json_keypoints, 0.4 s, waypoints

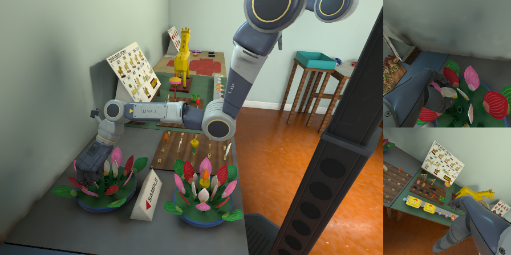R 362 -400 401, 0 0 -100, 91 42 0, 96, tips 15 -12 123, 21 106 124, 4 106 125, -13 107 122, -28 104 102. L 423 503 80, 3 -1 -100, 10 -100 1, 19, tips 15 -30 125, 24 -64 126, 7 -63 125, -10 -41 65, -22 -40 58. Base. Camera -132 666 604, 57 -63 -53, -72 -69 5
{"right": {"points": [361.6, -399.9, 520.7, 309.2, -424.6, 400.7, 414.3, -375.6, 400.8], "thumb": [15.0, -12.1, 123.1], "index": [21.1, 105.7, 124.2], "middle": [4.0, 106.3, 125.3], "ring": [-12.5, 106.7, 121.6], "little": [-28.1, 104.4, 102.2]}, "left": {"points": [419.3, 504.6, 200.4, 424.7, 483.7, 80.7, 421.0, 522.6, 80.2], "thumb": [14.7, -29.6, 124.6], "index": [23.7, -64.2, 125.8], "middle": [6.7, -63.2, 125.0], "ring": [-10.2, -40.7, 64.9], "little": [-21.9, -39.9, 58.4]}, "base": [0.0, 0.0, 0.000]}

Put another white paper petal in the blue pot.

{"right": {"points": [361.8, -399.8, 520.7, 309.4, -424.4, 400.7, 414.5, -375.4, 400.8], "thumb": [14.9, -12.0, 123.1]}, "left": {"points": [419.7, 506.7, 234.4, 425.2, 485.6, 114.7, 421.4, 524.9, 114.2], "thumb": [14.7, -29.3, 124.7], "index": [23.6, -64.6, 125.8], "ring": [-10.2, -39.7, 65.9], "little": [-21.0, -39.4, 59.8]}, "base": [0.0, -0.1, 0.000]}
